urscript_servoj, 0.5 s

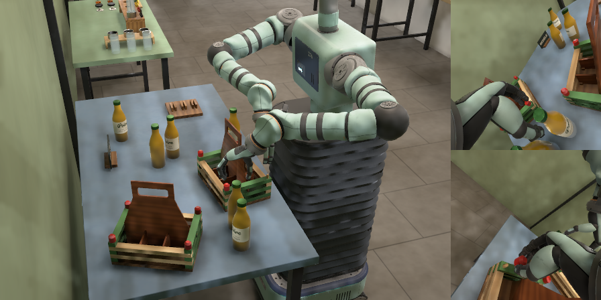R joints 88 8 -80 97 75 -64 56, 307 217 152, 0 -1 -100, 25 97 -1, 13, tips 13 27 104, 18 52 106, 3 52 105. L joints 40 95 -42 120 92 -50 35, 447 332 195, 0 -1 -100, -92 40 0, 54, tips 13 -6 105, 18 -72 105, 3 -72 105. Torso joints 278. Base. Camera 802 1418 1019, -24 -81 -54, -96 29 -1
servoj([1.5390, 0.1366, -1.3956, 1.6950, 1.3151, -1.1244, 0.9778]) # right
rq_move(214) # right
set_thumb([0.013, 0.027, 0.104]) # right
set_index([0.018, 0.052, 0.106]) # right
set_middle([0.003, 0.052, 0.105]) # right
servoj([0.6924, 1.6570, -0.7376, 2.0999, 1.6018, -0.8719, 0.6021]) # left
rq_move(86) # left
set_thumb([0.013, -0.006, 0.105]) # left
set_index([0.018, -0.072, 0.105]) # left
set_middle([0.003, -0.072, 0.105]) # left
set_torso([0.278])
set_base([0.000, 0.000, 0.0000])

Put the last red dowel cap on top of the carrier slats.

servoj([1.4744, 0.0801, -1.4368, 1.6121, 1.2329, -1.0688, 0.9391]) # right
rq_move(255) # right
set_thumb([0.013, 0.032, 0.103]) # right
set_index([0.017, 0.048, 0.104]) # right
servoj([0.6919, 1.6572, -0.7374, 2.0997, 1.6024, -0.8705, 0.6007]) # left
set_middle([0.003, -0.073, 0.105]) # left
set_base([0.000, 0.000, 0.0001])
